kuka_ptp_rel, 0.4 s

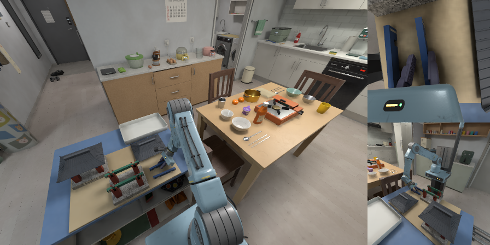R joints 13 64 -2 104 49 61 -1, 530 16 29, -2 72 -70, 100 3 0, 27. Torso joints 543. Base. Camera 13 141 810, 66 -39 -65, -51 -86 0

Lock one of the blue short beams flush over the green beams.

GRIP(1.0)
